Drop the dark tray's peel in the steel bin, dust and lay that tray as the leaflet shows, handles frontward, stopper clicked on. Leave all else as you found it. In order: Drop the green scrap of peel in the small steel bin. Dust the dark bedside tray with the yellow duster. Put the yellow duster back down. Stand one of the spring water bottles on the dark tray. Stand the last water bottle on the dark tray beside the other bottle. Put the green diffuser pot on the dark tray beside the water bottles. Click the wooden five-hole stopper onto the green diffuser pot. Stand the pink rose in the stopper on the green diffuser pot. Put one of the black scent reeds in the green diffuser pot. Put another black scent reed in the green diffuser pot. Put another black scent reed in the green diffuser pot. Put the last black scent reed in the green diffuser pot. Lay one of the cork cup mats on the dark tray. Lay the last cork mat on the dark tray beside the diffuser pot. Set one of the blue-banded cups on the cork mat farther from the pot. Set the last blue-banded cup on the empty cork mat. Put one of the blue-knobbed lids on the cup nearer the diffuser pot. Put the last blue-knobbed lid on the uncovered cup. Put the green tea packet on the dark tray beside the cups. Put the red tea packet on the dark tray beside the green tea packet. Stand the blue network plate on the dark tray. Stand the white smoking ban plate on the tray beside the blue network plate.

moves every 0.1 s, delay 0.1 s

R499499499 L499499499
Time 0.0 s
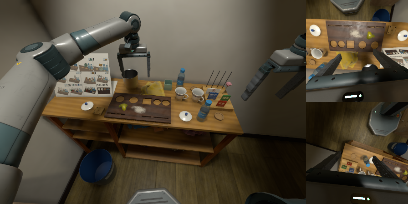C548 R603585332500600500400500493128e650503263 L475607395500600500400500492128e416550335

B504499504
B514497514
B526494526
B537492536
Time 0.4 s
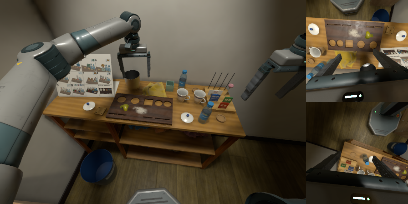C548 R603584333500600501400500493128e650504262 L475606397500600500400500493128e417550336

B543490542
B543490542
B537492537
B527495527
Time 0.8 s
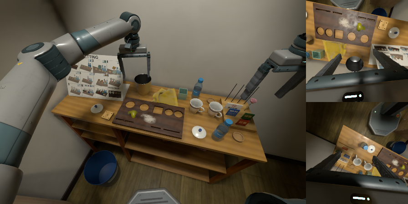C548 R603585332500600499400500493128e650503257 L475608395500600499400500492128e417550332

B514497514
hold
hold
hold
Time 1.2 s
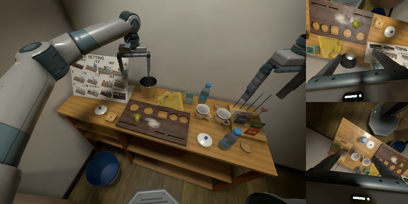C548 R603585331500600500400500493128e651503261 L475607395500600500400500493128e415550334

L499501501
hold
hold
hold
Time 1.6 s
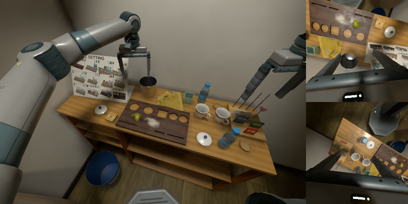C548 R603585332500600500400500493128e650503263 L475607396500600500400500492128e416550334

hold
hold
hold
R499499499
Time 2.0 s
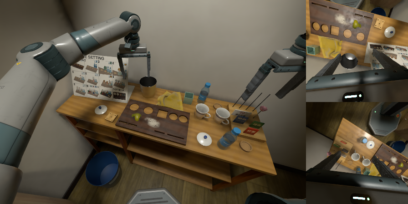C548 R603585332500600500400500493128e650503263 L475607395500600500400500492128e416550335

hold
L499499499500500500460
L498503494500496500460
L496510488500491500474
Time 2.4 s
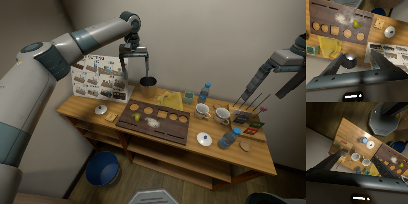C548 R603585332500600500400500493128e650503262 L475607395500600500400500492095e416550335

R499499499 L493522480500482500500
L490533472500472500500
L488540466500465499500
L487544462500462499500
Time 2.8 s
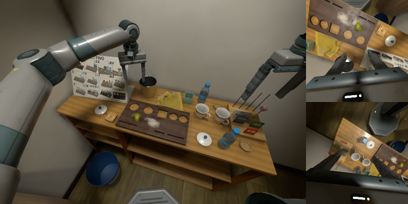C548 R603585332500600500400500493128e650503263 L473613390499600500403499475084e410555333

L487545460500460500500e468531486
L488546459500459500500e472531486
L488546460500460500500e473529485
L488546461499461499500
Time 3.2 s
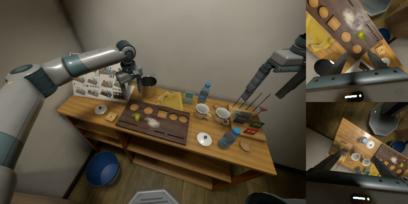C548 R603585332500600500400500493128e651503263 L469630376500600501428500431084e400565329

L488539466499466499500
L491531472499473499500
L494520481500482500500
hold
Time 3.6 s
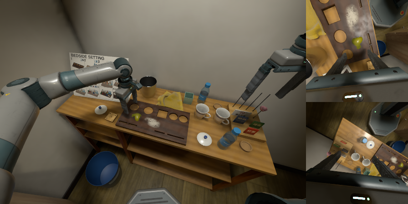C548 R603585332500600500400500493128e651503263 L466643366501600500458500409084e392574324

L498503495500496500500
hold
L499500499
hold
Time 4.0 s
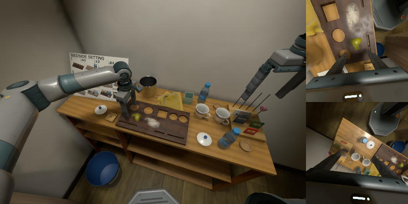C548 R603585332500600500400500493128e651503263 L465645364500600500463500407084e390576323

L500501499500500500460
L502507497
L504515496
L504524496
L503529497
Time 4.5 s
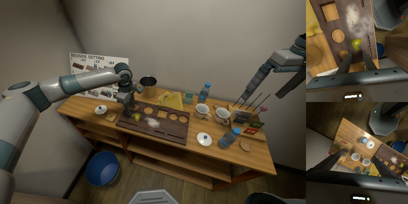C548 R603585332500600500400500493128e651503263 L466646364500600500463500407044e391578323

L501528498
L500522499
L500512499
hold
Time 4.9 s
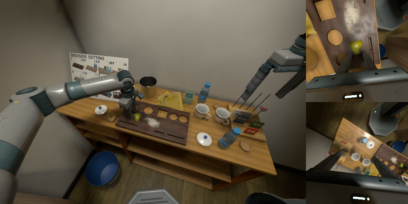C548 R603585332500600500400500493128e651503263 L467656363500600500463500407044e393583322

L499501499
hold
hold
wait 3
L499498499
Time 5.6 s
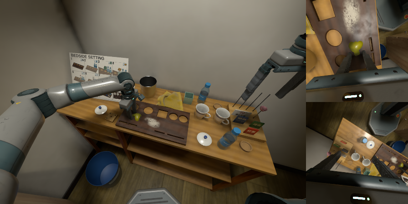C548 R603585332500600500400500493128e651503263 L467658363500600500463500407044e393584322

hold
hold
hold
L499499499500500500468
hold
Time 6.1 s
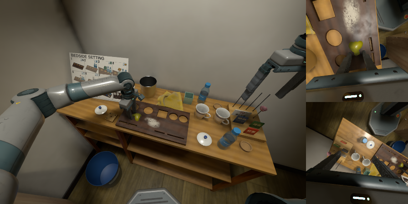C548 R603585332500600500400500493128e651503263 L467658363500600500463500407039e393584322

hold
hold
L499497499
L499488499
L500476501
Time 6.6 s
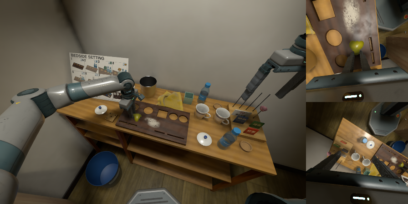C548 R603585332500600500400500493128e651503263 L467657363500600500463500407021e393584322

L501461506501500500500e501478507
L504451513502500499500e504471510
L507447523503500499500
L511449533504500499500
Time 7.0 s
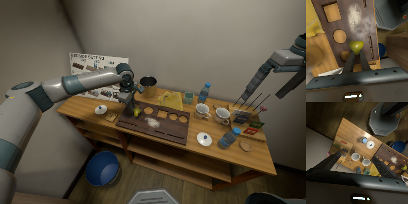C548 R603585332500600500400500493128e651503263 L468645366500600502464502407021e393578323

L513453542505500499500
L515458547506500498500
L516461551507500498500
L517463552507500498500
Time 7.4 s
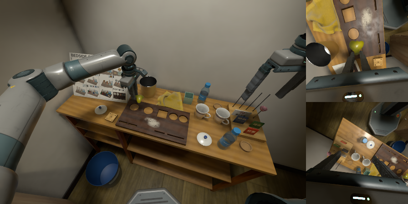C548 R603585332500600500400500493128e650503263 L472630380502600506464507407021e399569328

L517464553507500499500e536476514
L518465553507500499500e540475514
L519465554507500498500e543476513
L519470554507500498500e547479512
